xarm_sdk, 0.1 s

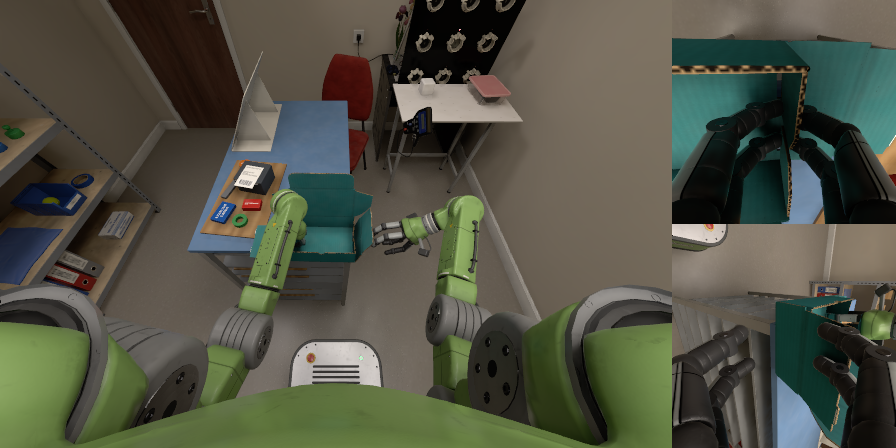R 441 -146 925, -5 77 -63, -4 63 77, 65, tips 18 -41 147, 18 40 147, -18 38 147, -18 -39 147. L 487 155 860, 14 13 -98, 2 99 14, 0, tips 19 7 147, 18 -7 146, -18 -7 146, -18 7 146. Base. Head 0 57. Camera 100 -1 1571, 54 0 -84, 0 -100 0
right.set_servo_cartesian([441.5, -146.3, 924.9, 129.4, -0.2, -176.3])
right.set_gripper_position(437)
right.move_thumb(18.4, -41.0, 146.8)
right.move_index(18.4, 39.8, 146.9)
right.move_middle(-18.4, 38.0, 146.6)
right.move_ring(-18.4, -39.0, 146.6)
left.set_servo_cartesian([487.4, 155.2, 860.5, 172.0, 8.0, 177.9])
left.set_gripper_position(0)
left.move_thumb(18.7, 6.5, 147.0)
left.move_index(18.4, -6.8, 146.0)
left.move_middle(-18.4, -7.5, 145.7)
left.move_ring(-18.4, 6.5, 146.1)
base.move(0.0, 0.0, 0.0)
head.move(0.1, 57.2)

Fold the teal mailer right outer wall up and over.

right.set_servo_cartesian([453.4, -118.8, 932.5, 125.2, 0.1, -174.0])
right.set_gripper_position(416)
right.move_thumb(18.4, -38.8, 146.8)
right.move_index(18.4, 36.3, 146.4)
right.move_middle(-18.4, 34.0, 146.1)
right.move_ring(-18.4, -35.1, 146.1)
left.set_servo_cartesian([487.3, 155.8, 854.4, 172.0, 8.2, 177.9])
left.move_thumb(18.5, -6.6, 140.9)
left.move_index(18.4, 4.0, 142.7)
left.move_middle(-18.4, 5.2, 139.6)
left.move_ring(-18.4, -8.4, 138.8)
base.move(0.0, -0.1, 0.0)
